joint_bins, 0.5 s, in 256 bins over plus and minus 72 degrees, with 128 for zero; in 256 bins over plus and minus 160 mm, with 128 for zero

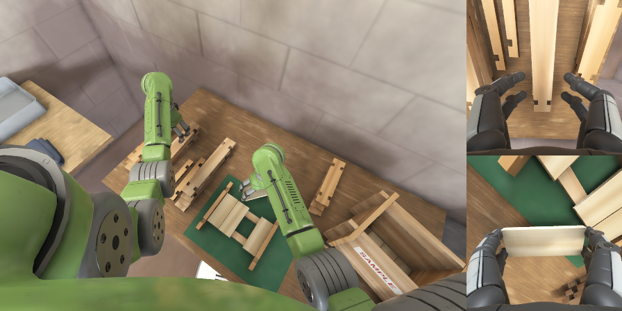R joints -29 -26 67 50 35 -110 -53, 407 -18 57, 1 0 -100, -46 89 -1, 126, tips 18 -72 147, 18 70 147, -18 71 147, -18 -71 146. L joints 19 18 24 62 47 -130 -82, 549 363 116, 0 0 -100, 34 94 0, 61, tips 18 39 147, 18 -38 146, -18 -38 146, -18 38 147. Torso joints 812. Base. Head 13 60. Camera 99 16 838, 48 11 -87, 22 -97 0

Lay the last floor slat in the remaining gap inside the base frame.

108 98 135 153 130 125 102 226 128 128 128 128 128 128 128 128 128 128 128 128 128 128 128 128 128 128 128 123 128 128 128 128 128 128 128 128 128 128 128 128 128 128 128 128 128 128
